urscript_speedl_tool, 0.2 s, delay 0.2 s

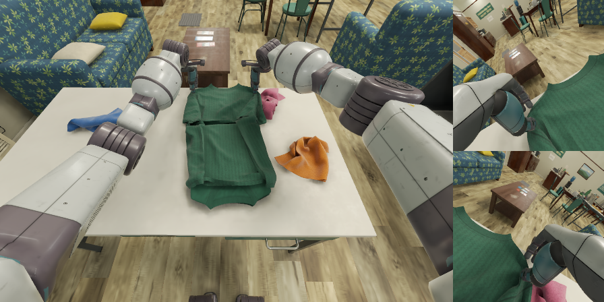R 149 586 818, 0 100 -5, 1 5 100, 24, tips 21 35 154, 30 80 155, 6 80 155. L -172 580 813, 0 100 -5, 0 -5 -100, 25, tips 22 -35 153, 30 -80 155, 5 -80 155. Base. Head 0 55. Camera 1421, 0 82 57, 100 0 0

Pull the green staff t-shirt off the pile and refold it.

speedl(in_tool([-0.016, -0.015, -0.120, -0.03, -0.01, -0.23]), a=5) # right
rq_move(203) # right
set_thumb([0.000, 0.000, 0.000]) # right
set_index([0.000, 0.000, 0.000]) # right
set_middle([0.000, 0.000, 0.000]) # right
speedl(in_tool([-0.012, 0.015, -0.120, 0.05, -0.01, 0.28]), a=5) # left
rq_move(202) # left
set_thumb([0.000, 0.000, 0.000]) # left
set_index([0.000, 0.000, 0.000]) # left
set_middle([0.000, 0.000, 0.000]) # left
set_base([0.000, 0.000, 0.00])
set_head([0.00, 0.00])
